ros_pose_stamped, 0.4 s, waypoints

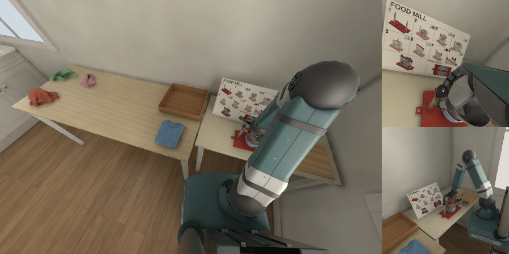R 485 -171 171, 21 20 -96, 68 -73 0, 25, tips 14 19 124, 15 74 125, 6 43 72. Base. Head 2 56. Camera 11 175 863, 55 2 -83, 3 -100 0
pose: {position: {x: 0.4854, y: -0.1710, z: 0.1707}, orientation: {x: -0.920, y: -0.363, z: -0.137, w: 0.057}}
gripper: {position: 0.0250}
thumb: {thumb_x: 0.0139, thumb_y: 0.0189, thumb_z: 0.1242}
index: {index_x: 0.0155, index_y: 0.0744, index_z: 0.1250}
middle: {middle_x: 0.0060, middle_y: 0.0434, middle_z: 0.0723}
base: {forward: 0.0000, left: 0.0000, turn_left: 0.000}
head: {pan: 0.029, tilt: 0.984}

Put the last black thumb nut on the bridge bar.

pose: {position: {x: 0.4854, y: -0.1719, z: 0.1910}, orientation: {x: -0.921, y: -0.361, z: -0.137, w: 0.056}}
gripper: {position: 0.0249}
thumb: {thumb_x: 0.0151, thumb_y: 0.0194, thumb_z: 0.1240}
middle: {middle_x: 0.0058, middle_y: 0.0435, middle_z: 0.0737}
head: {pan: 0.027, tilt: 0.984}
